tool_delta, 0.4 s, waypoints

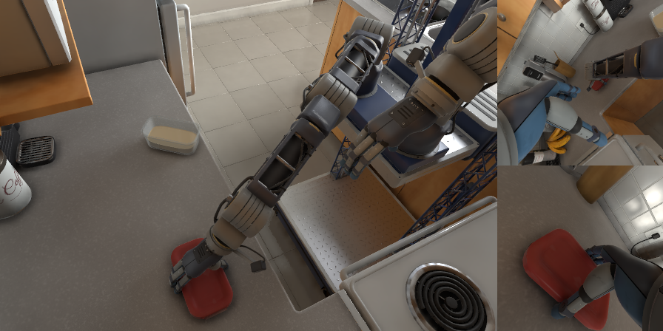R -60 730 263, 0 100 0, -90 0 -44, 81, tips 12 -17 100, 18 96 100, 3 96 101, -10 93 100. L 231 411 362, 0 100 0, 90 0 44, 81, tips 13 10 103, 18 -89 104, 3 -89 105, -11 -90 102. Camera 743, 5 78 63, 100 -6 0

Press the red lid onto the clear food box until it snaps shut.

R479496454501500501500t500509503i500493503m500496502r500498501 L501500500500500500500
